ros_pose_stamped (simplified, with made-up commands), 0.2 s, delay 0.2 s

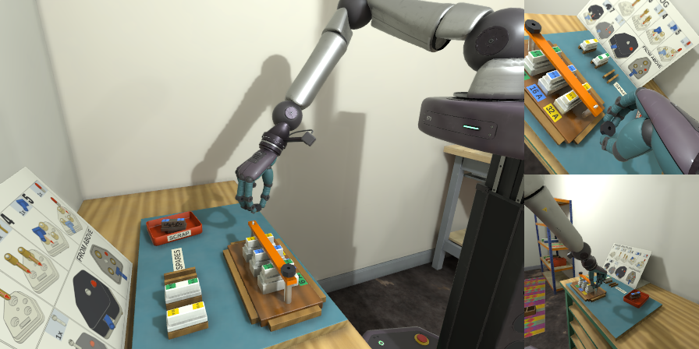R 528 -89 878, 0 -1 -100, 83 56 0, 18, tips 15 30 124, 24 64 125, 7 64 125, -10 42 56, -22 42 51. Camera 566 554 1180, -8 -94 -33, -100 8 -1
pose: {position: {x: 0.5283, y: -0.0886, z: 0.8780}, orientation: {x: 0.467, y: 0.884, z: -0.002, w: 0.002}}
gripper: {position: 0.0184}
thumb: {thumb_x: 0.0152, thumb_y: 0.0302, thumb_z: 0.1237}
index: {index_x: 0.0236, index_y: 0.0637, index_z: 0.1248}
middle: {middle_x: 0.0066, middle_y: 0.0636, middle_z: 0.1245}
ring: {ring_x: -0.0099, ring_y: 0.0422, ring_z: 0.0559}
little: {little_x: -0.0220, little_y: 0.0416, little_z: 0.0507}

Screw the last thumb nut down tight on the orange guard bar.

pose: {position: {x: 0.5407, y: -0.0467, z: 0.8848}, orientation: {x: 0.322, y: 0.947, z: 0.004, w: 0.000}}
gripper: {position: 0.0038}
thumb: {thumb_x: 0.0159, thumb_y: 0.0412, thumb_z: 0.1207}
index: {index_x: 0.0227, index_y: 0.0584, index_z: 0.1235}
middle: {middle_x: 0.0063, middle_y: 0.0594, middle_z: 0.1229}
ring: {ring_x: -0.0104, ring_y: 0.0417, ring_z: 0.0566}
little: {little_x: -0.0215, little_y: 0.0418, little_z: 0.0513}
